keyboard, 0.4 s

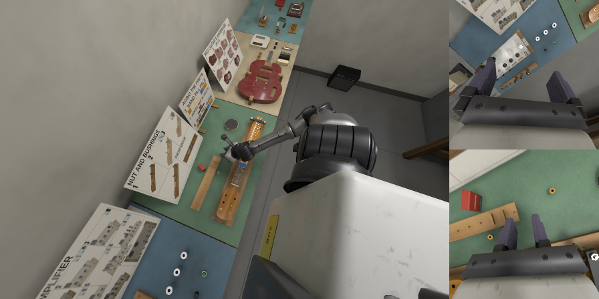R 3 815 352, -55 78 31, 50 1 87, 30. L -261 354 -362, -18 95 25, 93 8 36, 94. Base. Head -69 66. Camera 889, 0 91 41, 100 0 0

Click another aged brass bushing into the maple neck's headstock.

R> a2 f15 w24 e5 l1
